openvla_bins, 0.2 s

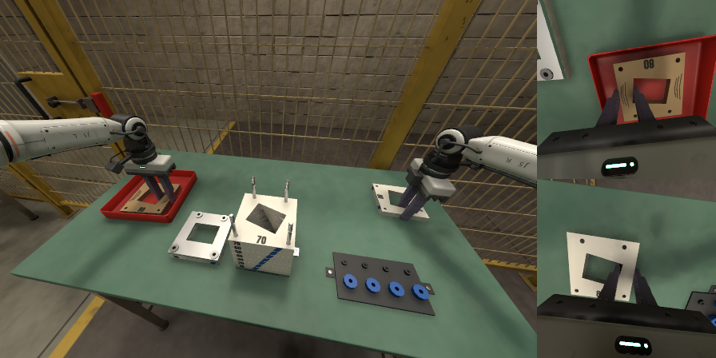R 435 107 579, 0 76 65, -20 64 -74, 31. L -350 66 618, 0 76 65, -100 -6 7, 31. Base. Head 1 41. Camera 472, 0 -76 -65

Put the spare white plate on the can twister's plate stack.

128 128 128 128 128 128 29 128 128 128 128 128 128 83 128 128 128 128 128
